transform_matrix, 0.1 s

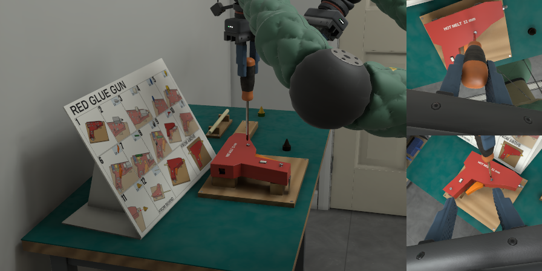R 564 0 289, 55 45 -71, 60 -80 -5, 50. L 682 48 265, 2 0 -100, -63 -78 -1, 28. Base. Camera 574 1326 594, 16 -92 -36, -99 -16 -3
right matrix: 0.589 0.595 0.546 0.564 0.392 -0.802 0.451 0.000 0.707 -0.052 -0.706 0.289; gripper: 0.050
left matrix: 0.779 -0.627 0.018 0.682 -0.627 -0.779 0.000 0.048 0.014 -0.011 -1.000 0.265; gripper: 0.028
base: 0.000 0.000 0.000

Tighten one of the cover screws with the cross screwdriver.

right matrix: 0.587 0.596 0.547 0.562 0.392 -0.801 0.452 0.000 0.708 -0.051 -0.705 0.289
left matrix: 0.922 -0.387 0.016 0.675 -0.387 -0.922 0.006 0.056 0.012 -0.012 -1.000 0.275; gripper: 0.016
